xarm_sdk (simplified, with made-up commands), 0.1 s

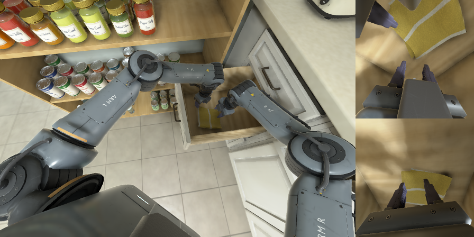R 602 -30 504, 3 13 -99, -72 -69 -11, 46. L 596 98 507, 1 3 -100, -94 34 0, 45. Base. Head 31 69. Camera 208 29 1183, 31 19 -93, 52 -85 0
right.set_servo_cartesian([602.4, -30.3, 504.0, -173.8, 4.3, -46.0])
right.set_gripper_position(419)
left.set_servo_cartesian([595.7, 98.4, 507.4, 179.8, 1.7, -109.6])
left.set_gripper_position(409)
base.move(0.0, 0.0, 0.0)
head.move(31.4, 68.8)

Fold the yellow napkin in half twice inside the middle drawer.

right.set_servo_cartesian([594.7, -34.3, 508.7, -174.9, 3.6, -37.4])
right.set_gripper_position(680)
left.set_servo_cartesian([596.8, 97.5, 508.1, 179.9, 0.3, -105.1])
